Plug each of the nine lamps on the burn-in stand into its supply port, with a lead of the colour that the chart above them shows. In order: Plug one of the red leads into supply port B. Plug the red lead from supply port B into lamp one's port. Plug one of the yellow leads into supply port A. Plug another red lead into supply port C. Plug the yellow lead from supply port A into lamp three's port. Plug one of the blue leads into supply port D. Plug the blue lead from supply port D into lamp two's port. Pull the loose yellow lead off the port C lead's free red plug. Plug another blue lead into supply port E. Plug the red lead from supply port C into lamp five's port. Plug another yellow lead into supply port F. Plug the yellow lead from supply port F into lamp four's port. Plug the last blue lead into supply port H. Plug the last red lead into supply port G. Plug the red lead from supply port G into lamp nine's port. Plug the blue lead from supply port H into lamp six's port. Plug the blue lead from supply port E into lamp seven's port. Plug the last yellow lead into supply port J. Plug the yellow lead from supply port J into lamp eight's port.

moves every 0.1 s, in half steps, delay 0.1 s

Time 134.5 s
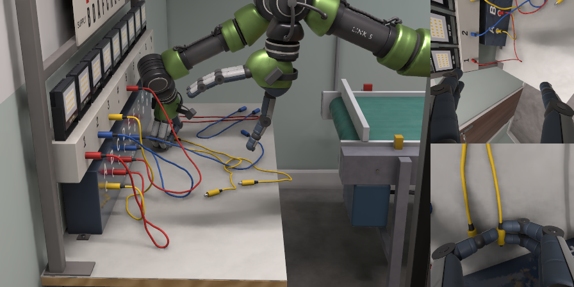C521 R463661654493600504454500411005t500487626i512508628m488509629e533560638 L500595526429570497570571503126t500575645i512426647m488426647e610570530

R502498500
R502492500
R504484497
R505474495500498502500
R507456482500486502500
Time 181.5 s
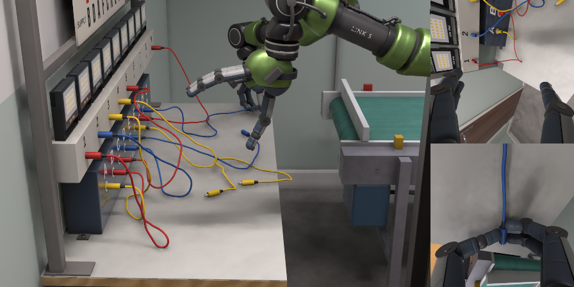C521 R524657718494597525450476583004t500491625i512512630m488512629e571573655 L500595527429570497570571502126t500575645i512426647m488426647e610570530

R455458445502416500500t500507497i500492496m500493497
R452460442504408497500t500508496i500491496m500492497
R450462440504406497500t500509494i500490495m500491496
R452462440503406493500t500511493i500489494m500490495
R452462440502406491500t500510494
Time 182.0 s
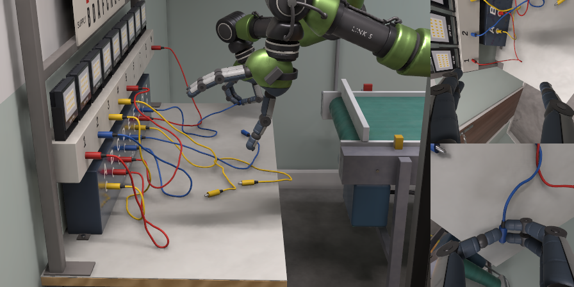C521 R514648706481596519411475538004t500491626i512512631m488511630e574575648 L500595526429570497570571503126t500575645i512426647m488426647e610570530

R450460440502408489500i500488493m500489494
R450462440502408487500
R448462441499410486500t500507497i500491495m500491496
R448460441499410486500
R443456433502410487500
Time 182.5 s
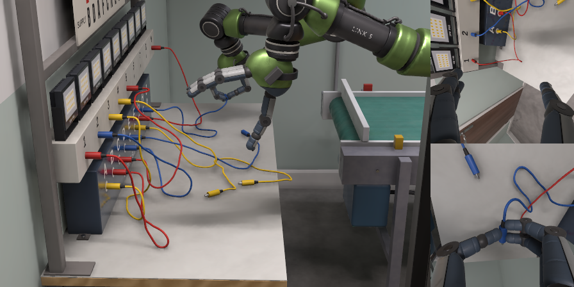C521 R503640693481598506406483471003t500491626i512512631m488511630e573575645 L500595526429570497570571503126t500575645i512426647m488426647e610570530

R435450425502410489500t500508496
R424442413502414491500
R419438403503420493500
R414436398503424495500
R413434396504428497500
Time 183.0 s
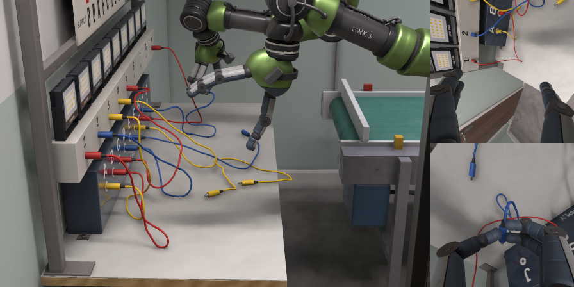C521 R488629676488599497442491419004t500491626i512512631m488511631e568574643 L500595526429570497570571503126t500575645i512426647m488426647e610570530

R411434397504430499500t500510494i500489494m500490494
R412434401504434501500t500509495
R410442413502442500500t500508496i500490495m500491495
R412454431502454500500t500509495i500490494
R421470458500470500500t500508496
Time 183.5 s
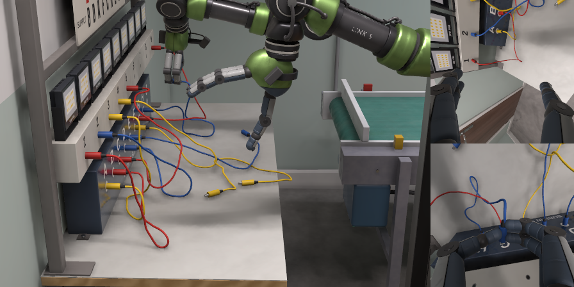C521 R471617655492600496486495401003t500491626i512512631m488511631e557571639 L500595526429570497570571503126t500575645i512426647m488426647e610570530

R435484482
R460494495t500509495
Rt500508496
hold
hold
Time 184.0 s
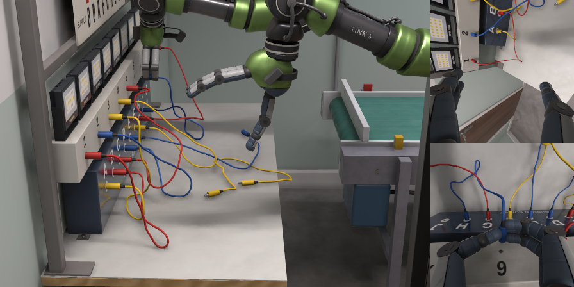C521 R456612648493600495503495400003t500491627i512512631m488511631e546567638 L500595526429570497570571503126t500575645i512426647m488426647e610570530

hold
hold
hold
hold
hold
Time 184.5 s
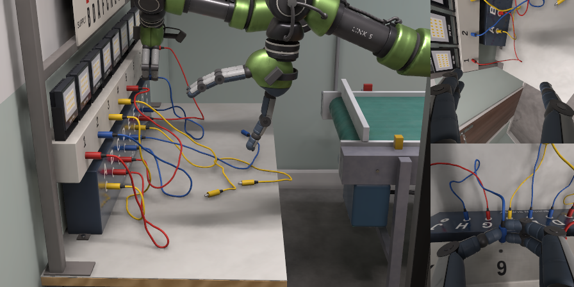C521 R456612648493600495503495400004t500491627i512512631m488511631e546567638 L500595526429570497570571503126t500575645i512426647m488426647e610570530

hold
R493494503500496502500
R485492507500494502500
R479492508
R481496506
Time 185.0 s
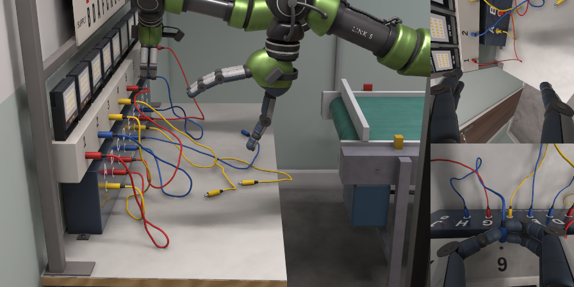C521 R454611649493600495505495400004t500491627i512512631m488511631e545567638 L500595526429570497570571503126t500575645i512426647m488426647e610570530

R482496503500498500500
R484496501
R482496501
R480496502t500510494i500489494m500490494
Rt500511493i500488493m500489493
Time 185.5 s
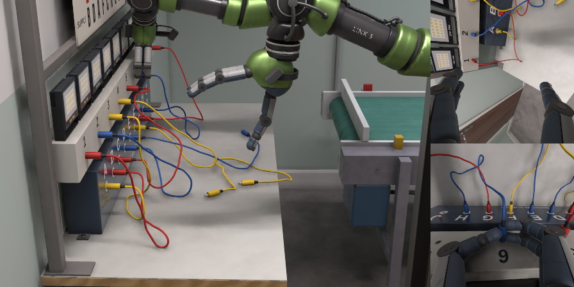C521 R451611649493600495507495400004t500491627i512512631m488511631e541565638 L501595526429570497570571503126t500575645i512426647m488426647e610570530

R486498503t500512491i500487492m500488492
hold
Rt500512492
Rm500487492
Rt500509494i500490494m500490494
R498496500t500503498i500496498m500496498
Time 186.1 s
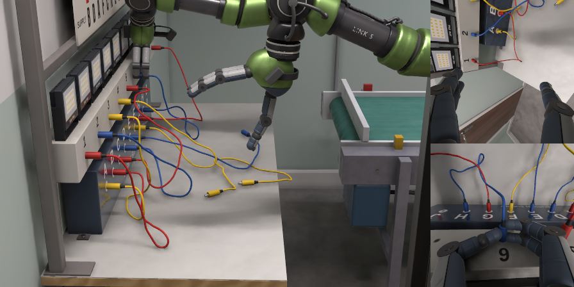C521 R450611649493600495507495400003t500491626i512512631m488511631e540564638 L501595526429570497570571503126t500575645i512426647m488426647e610570530

R504496499t500499500i500501500m500501500
Rt500498500i500502500m500502500
Rt500497500i500503500m500503500
R504496499t500496500i500504500m500504500
R506494501t500492501i500507499m500507499
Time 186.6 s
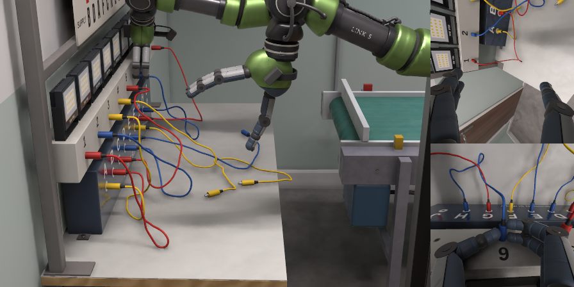C521 R450611649493600495507495400009t500488627i512515631m488514631e541565638 L500595526429570497570571503126t500575645i512426647m488426647e610570530

R512484500t500493502i500505499
R523472502500502500500t500495502
R543466504500508500500t500497502m500501500
R565470508500518502500i500499500
R594490515500532502500i500499500
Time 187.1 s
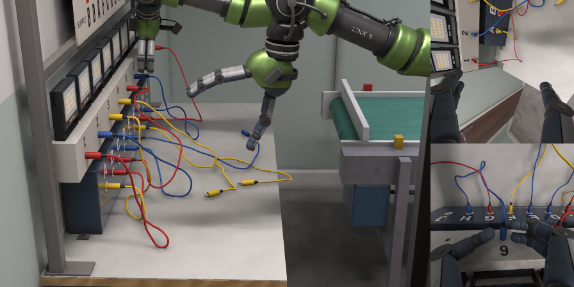C521 R454606650492600495504495400023t500480629i512520631m488520630e543566638 L500595526429570497570571503126t500575645i512426647m488426647e610570530

R616514521501542504500
R621544528501550504500
R616568533501552504500
R611586536499552504500
R607592539499552504500
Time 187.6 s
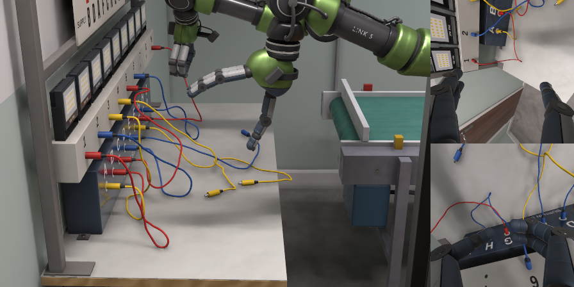C521 R478613656487599499471495404023t500480629i512519630m488520630e562573639 L500595526429570497570571503126t500575645i512426647m488426647e610570530

R605592539499552504500
R605592539498554502500
R605592537498556500500
R605590537498558498500
R600586536499556496500
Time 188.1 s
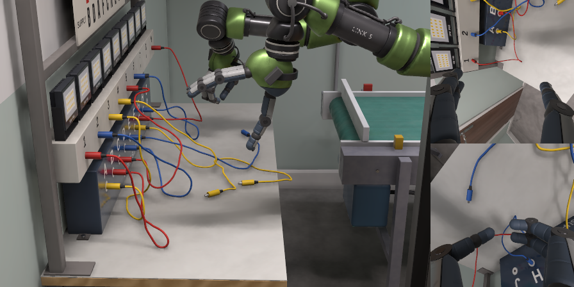C521 R500634664485599502436492424023t500480629i512519630m488520630e581576640 L500595526429570497570571503126t500575645i512426647m488426647e610570530

R592578534499552494500
R572564527499544492500
R554548518498534490500
R530526511499520492500
R515510505499510496500
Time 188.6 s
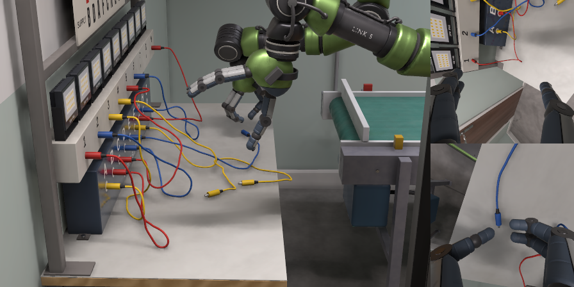C521 R516648671491599505414495448023t500480629i512519630m488520630e588576639 L500595526429570497570571503126t500575645i512426647m488426647e610570530

hold
R502500500
hold
R500502500
R500512500
R502524500500498500500
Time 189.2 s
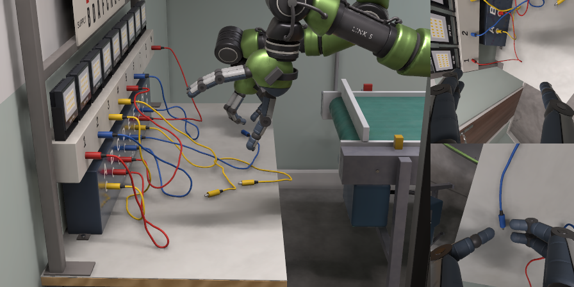C521 R518650671493600505412496452023t500480629i512519630m488520630e588576639 L500595526429570497570571503126t500575645i512426647m488426647e610570530

R502534498
R502536498
R502532498
R502528500
R502524500
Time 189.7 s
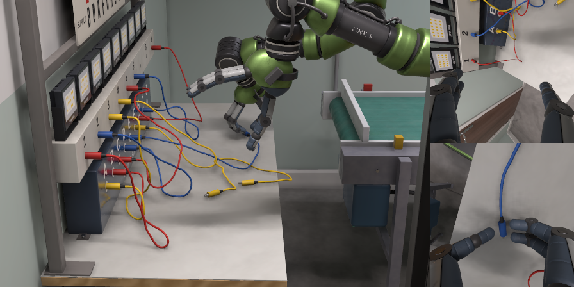C521 R518656671493600505413496452023t500480629i512519630m488520630e586576639 L500595526429570497570571503126t500575645i512426647m488426647e610570530

R502522500t500504500i500496500m500496500
R502516500500500500500t500505500i500495500m500495500
R502514500t500505500i500495500m500495500
Rt500504500i500495500m500495500
Rt500504501i500495500m500501500
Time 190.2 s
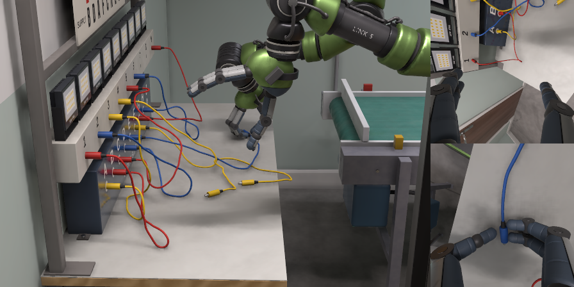C521 R518660671493600506413497452014t500483628i512514630m488515630e585576639 L501595526429570497570571503126t500575645i512426647m488426647e610570530

Ri500495500m500501500
Ri500495500m500502500
Rt500503501i500495500
Rt500501500i500498499m500498499
Rt500507496i500495496m500493497
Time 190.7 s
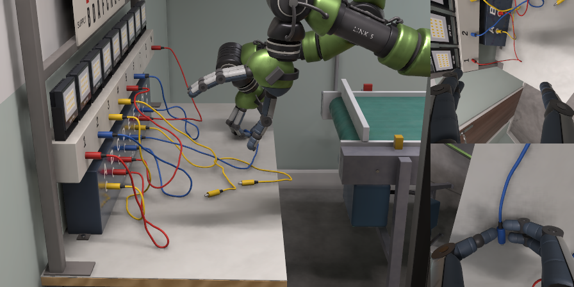C521 R519660671494600506413497451011t500484628i512509631m488515630e585576639 L501595526429570497570571503126t500575645i512426647m488426647e610570530

Rt500513492i500491494m500489495
Rt500514491i500489493m500489494
Rt500513493i500490495
Rm500492496
Rt500512494
R500500498
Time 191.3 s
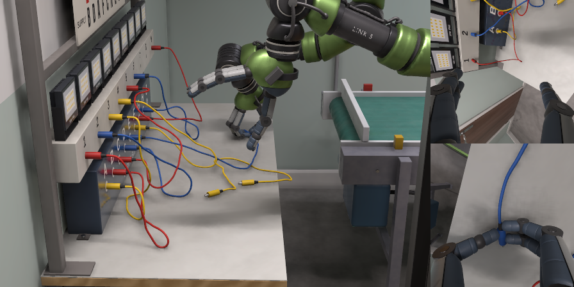C521 R518661671493600505413496451004t500488625i512507628m488511628e585576639 L500595526429570497570571503126t500575645i512426647m488426647e610570530

R500492498
R499482496
R495468497500496500500
R475448499500482500500t500512493i500488493m500490494
R449430501500466500500
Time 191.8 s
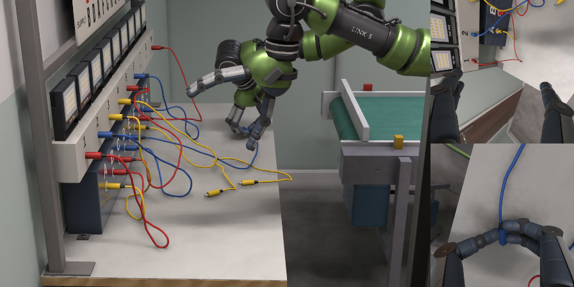C521 R517657671493600505413496450004t500489626i512508630m488511629e586576639 L500595526429570497570571503126t500575645i512426647m488426647e610570530

R420414505500450500500
R400408507500440500500
R390406509498434500500
R386404509498432500500
R386404509500430502500
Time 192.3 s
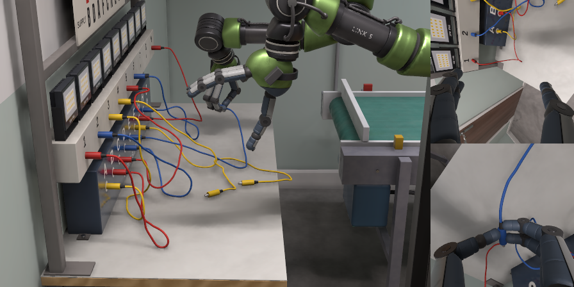C521 R498639672492600501440496420004t500489626i512508630m488511629e578575641 L500595526429570497570571503126t500575645i512426647m488426647e610570530

R388402509500430502500
R390404509500430502500
R390406509498432500500
R392420508498442500500
R398436509500456500500
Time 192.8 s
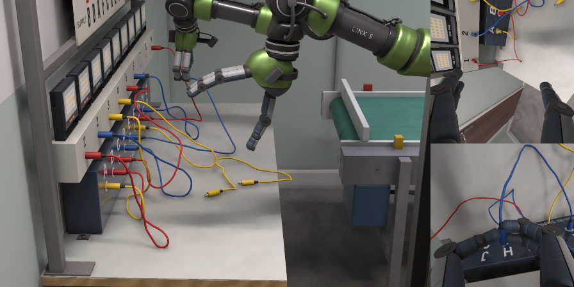C521 R473618673492600496488495401004t500489626i512508630m488511629e562573643 L500595526429570497570571503126t500575645i512426647m488426647e610570530

R414460508500474502500
R432480505500486502500
R460492502
hold
hold
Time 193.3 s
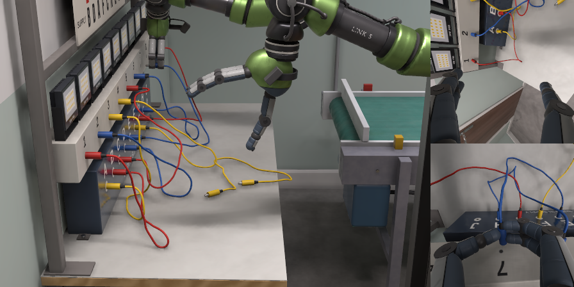C521 R457612674493600494504495400004t500489626i512508630m488511629e547567646 L500595526429570497570571503126t500575645i512426647m488426647e610570530

hold
R500500500500506500500
R498500502500510498500
R498500502500512498500
R498500502502512498500
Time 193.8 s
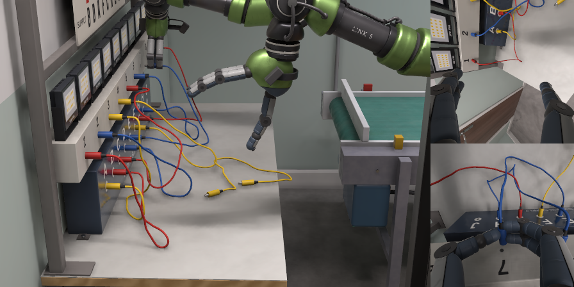C521 R457612674493600495501495400004t500489626i512508630m488511629e545567646 L500595526429570497570571503126t500575645i512426647m488426647e610570530

R498500502
R494498501500504498500
R488496502
R484496501
R484498501
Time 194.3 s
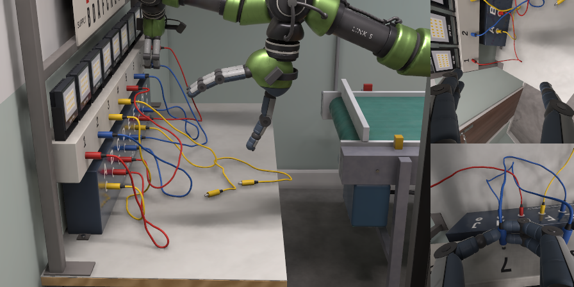C521 R455612675494600495496495400004t500489626i512508630m488511629e543565646 L500595526429570497570571503126t500575645i512426647m488426647e610570530

R484498499
R482496501
R480496502
hold
R488496500
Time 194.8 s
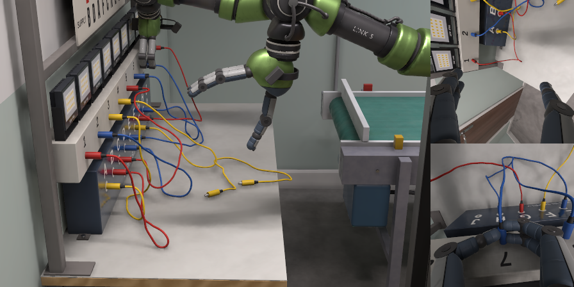C521 R452612675495600495496495400004t500489626i512509630m488511629e539564647 L501595526429570497570571503126t500575645i512426647m488426647e610570530

hold
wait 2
R500496500t500510495i500489494m500491495
R504496499t500502499i500498497m500498498
R506496499t500494503i500507500m500505501
Rt500491503i500511500m500508501
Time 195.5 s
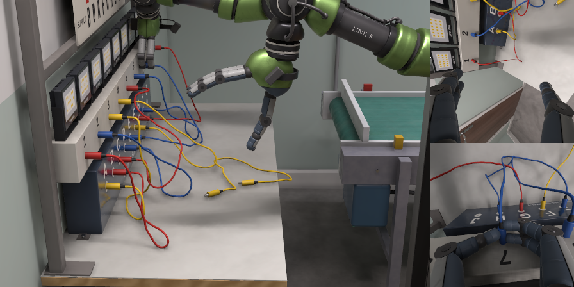C521 R452612675494600495496495400005t500489626i512509630m488511629e539563647 L500595526429570497570571503126t500575645i512426647m488426647e610570530

Rt500490503i500511500m500508501
R506496499t500494502i500507501m500505501
R512482500t500498501i500502501
R522470498
R540466484t500501500i500499500
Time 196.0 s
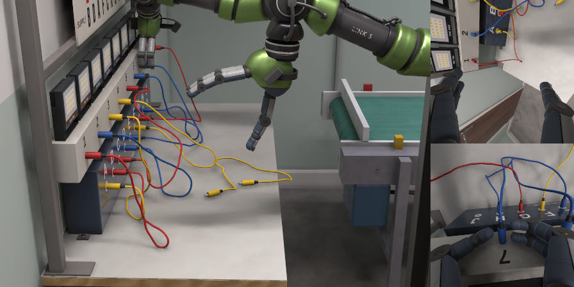C521 R452611675494600495496495400024t500479630i512520631m488520631e540564647 L500595526429570497570571503126t500575645i512426647m488426647e610570530

R559470467500498500500
R580486440500496500500
R595504419502494502500
R595530401502494500500
R587548392500494500500
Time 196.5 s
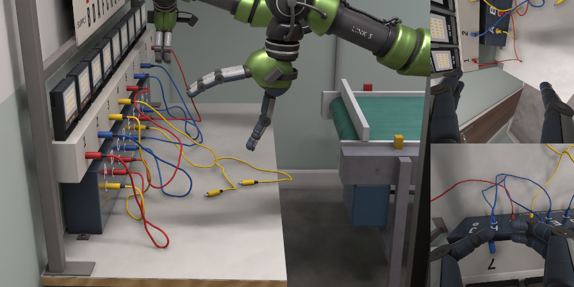C521 R465606666494600495498495400023t500479630i512520631m488520631e552570643 L500595526429570497570571503126t500575645i512426647m488426647e610570530

R577560388500492500500
R572566387
R572566387500494500500
R573566389498494500500
R573566389498492500500
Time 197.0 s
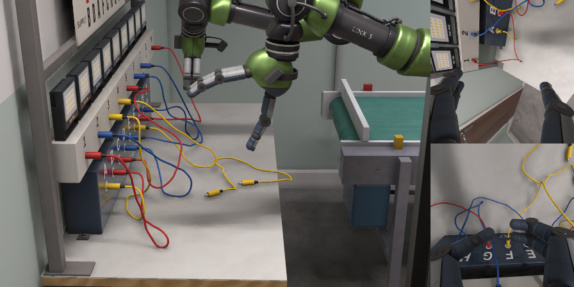C521 R483619642493600496503497400023t500479630i512520631m488520631e572575638 L500595526429570497570571503126t500575645i512426647m488426647e610570530

R573568389498492500500
R572568387500492500500
R572568387500494500500
R570566387498494500500
R571566389498494500500
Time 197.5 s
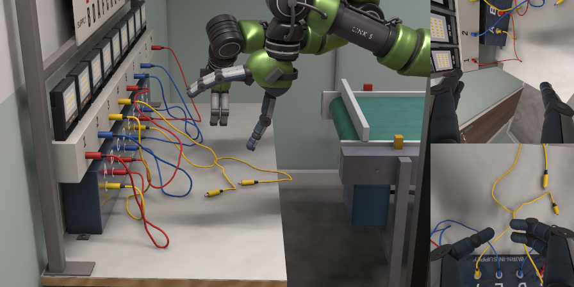C521 R499634618493600497508497400023t500479630i512520631m488520631e582576638 L500595526429570497570571503126t500575645i512426647m488426647e610570530

R569564393498494500500
R563560401498494500500
R552548419498494500500
R538534440
R522520465
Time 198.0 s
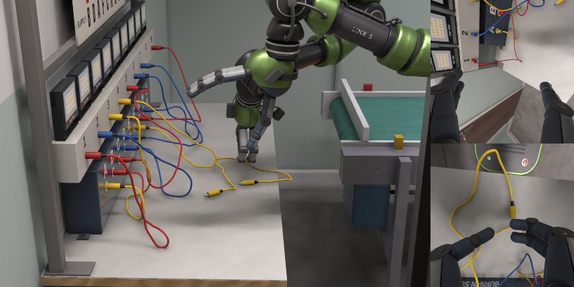C521 R513647596492600497513498401023t500479630i512520631m488520631e582576637 L500595526429570497570571503126t500575645i512426647m488426647e610570530

R511508484
hold
hold
hold
R500512502
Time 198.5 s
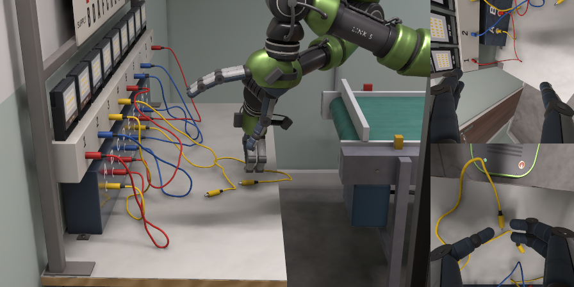C521 R516650591492600496513497401023t500479630i512520631m488520631e582576636 L500595526429570497570571503126t500575645i512426647m488426647e610570530

R500526502
R502534502
R502536502498500500500
R502532502
R502528502
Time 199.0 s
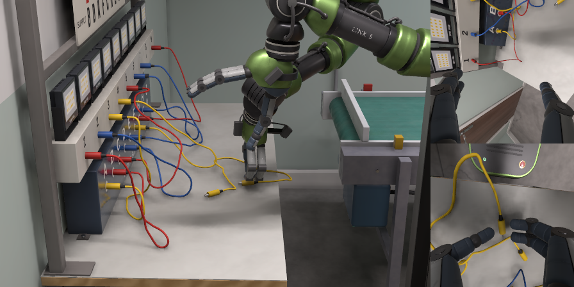C521 R516656592493600495513496401023t500479630i512520631m488520631e581575635 L500595526429570497570571503126t500575645i512426647m488426647e610570530

R502524500
R502520500t500505500i500496500m500496500
R502518500i500495500m500495500
R502514502t500505500i500495500m500495500
R502514500t500505500i500495500m500495500
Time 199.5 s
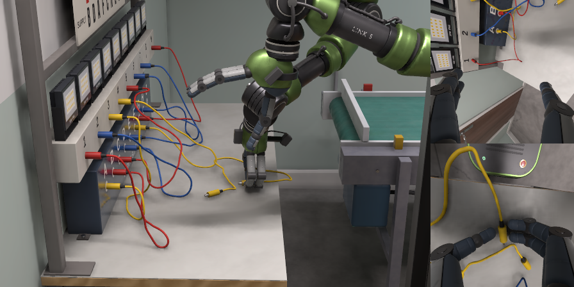C521 R516660592492600495513496401017t500482629i512516631m488516631e580575635 L500595526429570497570571503126t500575645i512426647m488426647e610570530

Ri500495500m500495500
Ri500495500m500495500
Rt500503501i500495500m500500499
Ri500495500m500501500
Rt500499501i500499500m500499500
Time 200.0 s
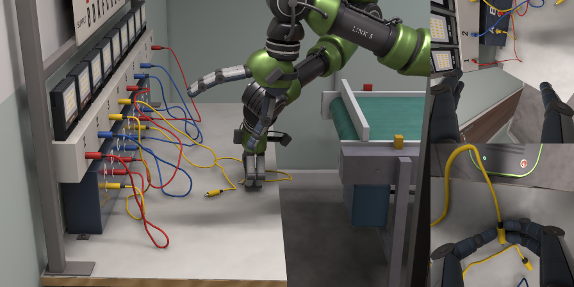C521 R516660592492600496513497401010t500484628i512510631m488512631e580575634 L500595527429570497570571503126t500575645i512426647m488426647e610570530

Rt500505498i500496498m500494498
Rt500511494i500492495m500490495
Rt500516491i500489493m500488493
Rt500513492
Rm500489494
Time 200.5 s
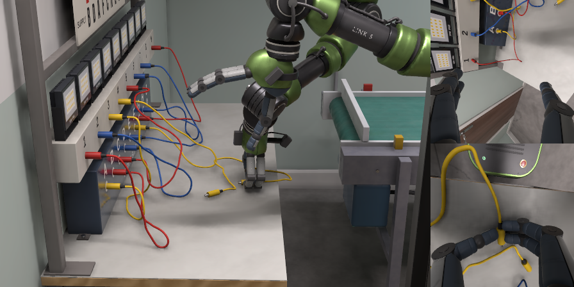C521 R516661592493600495513496401005t500487626i512508629m488509629e579575634 L500595526429570497570571503126t500575645i512426647m488426647e610570530

R502504500
R502500500t500512494
R502492500
R504480501
R506470509
R503462540500504500500
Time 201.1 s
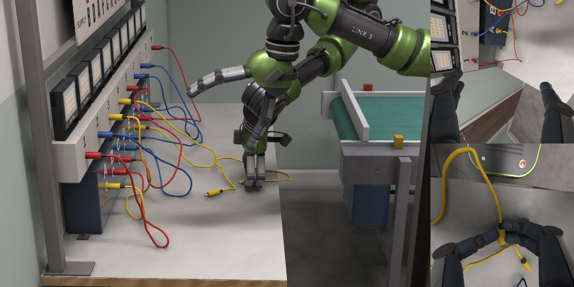C521 R516660592493600495513496401004t500487626i512508629m488509630e580575635 L500595526429570497570571503126t500575645i512426647m488426647e610570530

R498458578500508500500
R493456611498510502500
R490458632498512502500
R488460643500514502500
R489460647500514502500
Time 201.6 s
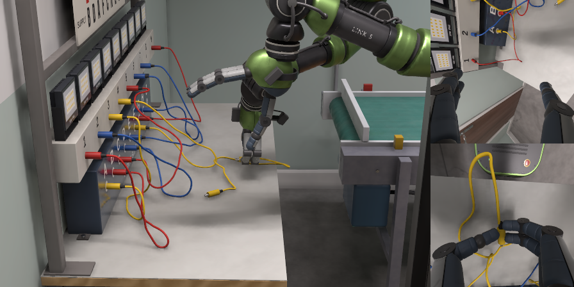C521 R515651608492600494508495400004t500487626i512508630m488509630e589575643 L500595526429570497570571503126t500575645i512426647m488426647e610570530

R489460647501514504500
R487462647501514504500
R485466647501512504500
R482470650502510502500
R478476651502508502500
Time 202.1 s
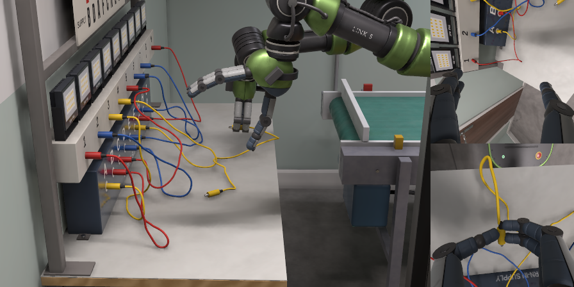C521 R511643640490599494498493400004t500487626i512508630m488509630e600574643 L500595526429570497570571503126t500575645i512426647m488426647e610570530

R473480650503506504500
R471486650
R469488650
R456490647
R440494635504498501500
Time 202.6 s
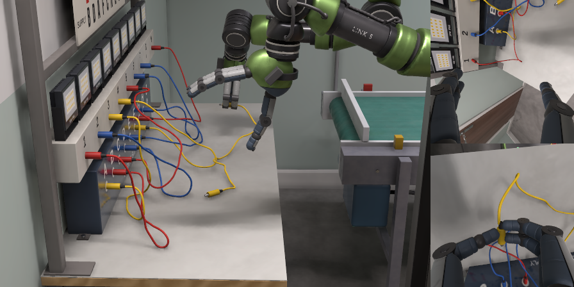C521 R506639669489599494494493400004t500487626i512508630m488509630e594575637 L500595526429570497570571503126t500575645i512426647m488426647e610570530

R410498605502494502500
R381502569502492502500
R360506533502490502500
R353508507502490502500
R363512497502490502500
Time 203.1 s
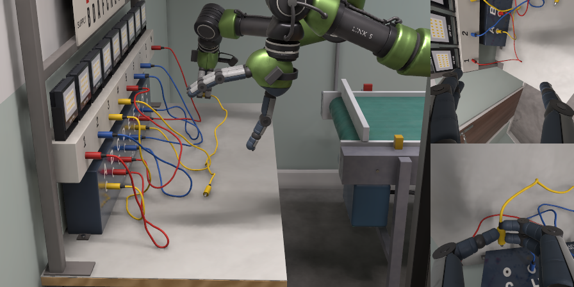C521 R485639693488599494498494400004t500487626i512508630m488509630e570574645 L500595527429570497570571503126t500575645i512426647m488426647e610570530

R381516496
R408518499
R433518500500498502500
R462512501
hold
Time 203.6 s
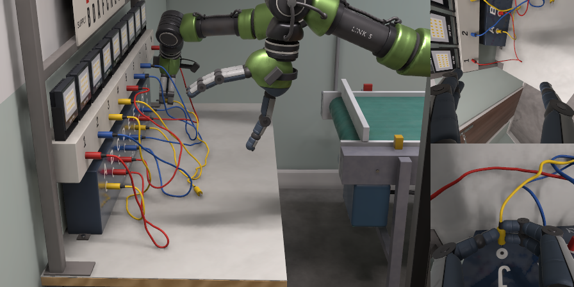C521 R460643692488599494503494400004t500487626i512508630m488509630e547567652 L500595526429570497570571503126t500575645i512426647m488426647e610570530

hold
hold
hold
hold
R496498499500504500500
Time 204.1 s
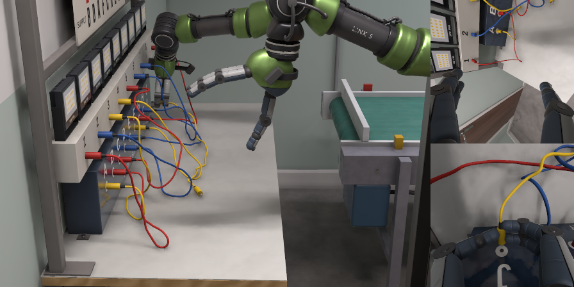C521 R458644692488599494503495400004t500487626i512508630m488509630e545566652 L500595526429570497570571503126t500575645i512426647m488426647e610570530

R488498500502506500500
R484496499502506500500
R484496499
R484494501
R482494501
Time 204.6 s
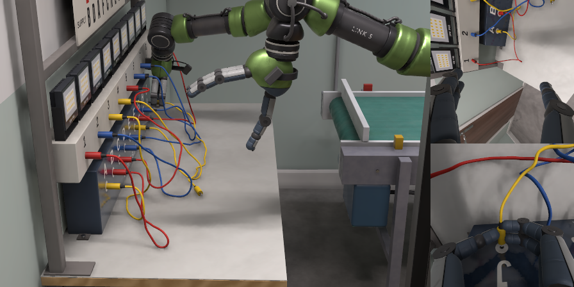C521 R455644692488599495500495400004t500487626i512508630m488509630e542564653 L500595526429570497570571503126t500575645i512426647m488426647e610570530

R482494501
R480494502
R482494501
hold
hold
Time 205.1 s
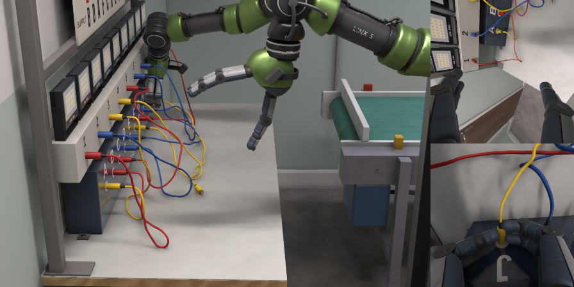C521 R453643693488599495500495400004t500488626i512508630m488509630e538562654 L501595526429570497570571503126t500575645i512426647m488426647e610570530

hold
hold
R498496500t500510494i500490495m500490494
R504496499t500503499i500499498m500498497
Rt500495502i500508500m500507499
R504496499t500492503i500511501m500510500
